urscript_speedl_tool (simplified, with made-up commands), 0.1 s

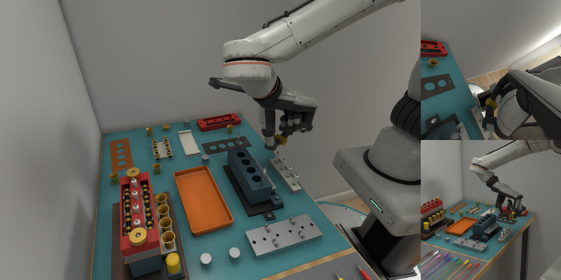R 198 385 511, 20 98 -10, 71 -7 70, 6, tips 25 47 154, 26 84 156, 9 64 89, -14 61 79, -31 59 72. Base. Camera 462, 1 59 81, 100 -1 0

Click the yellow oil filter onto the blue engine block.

speedl(in_tool([0.110, -0.004, 0.065, 0.26, -0.09, 1.10]), a=5)
rq_move(255)
set_thumb([0.000, 0.000, 0.000])
set_index([0.000, 0.000, 0.000])
set_middle([0.000, 0.000, 0.000])
set_ring([0.000, 0.000, 0.000])
set_little([0.000, 0.000, 0.000])
set_base([0.000, 0.000, 0.00])
